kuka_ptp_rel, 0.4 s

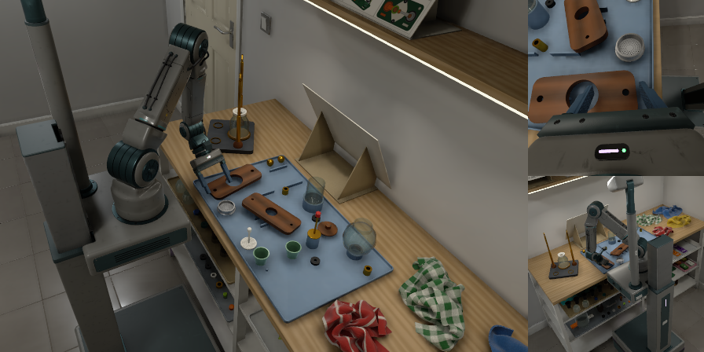R joints -32 43 10 132 -63 51 6, 362 85 37, 16 -66 -74, -99 -14 -9, 83. Torso joints 602. Base. Camera -140 -964 1024, 43 65 -63, 86 -51 7

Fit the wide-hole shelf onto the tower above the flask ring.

PTP_REL {A1 -0.35, A2 1.74, A3 -0.48, A4 -0.61, A5 -0.97, A6 -0.62, A7 1.22}
